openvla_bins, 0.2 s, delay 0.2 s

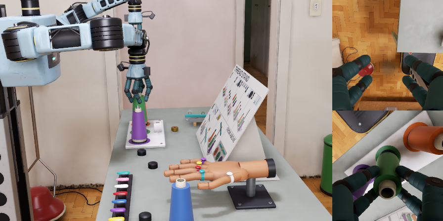R -102 -44 1533, 2 97 26, 55 -23 80, 22, tips 19 -19 130, 19 19 130, -19 18 130, -19 -18 130. L -138 -320 1904, 2 96 27, 6 27 -96, 50, tips 19 33 131, 19 -33 131, -19 -33 131, -19 33 131. Base. Camera 510, -3 -96 -27

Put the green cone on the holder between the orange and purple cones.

128 132 129 128 128 128 16 128 128 128 128 128 128 128 128 128 128 128 128 128 128 128 128 128 128 114 128 128 128 128 128 128 128 128 128 128 128 128 128 128 128
